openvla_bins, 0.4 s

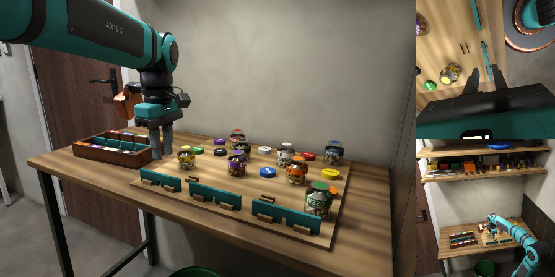R -108 31 637, 2 95 32, -52 28 -81, 29. Camera 331, -2 -95 -31

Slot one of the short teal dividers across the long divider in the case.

130 137 128 128 128 128 68
